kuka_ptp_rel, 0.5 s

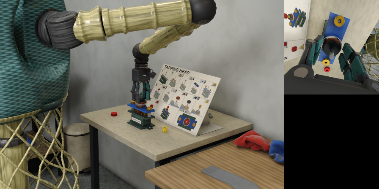R joints 106 46 52 129 -99 -63 0, 543 -162 148, 0 0 -100, -99 15 0, 53. Torso joints 828. Base. Camera -811 -1478 708, 69 67 -28, 70 -72 1

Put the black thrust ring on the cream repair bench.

PTP_REL {A1 0.00, A2 -0.13, A3 0.04, A4 -0.04, A5 0.11, A6 0.05, A7 0.04}
GRIP(12.5)
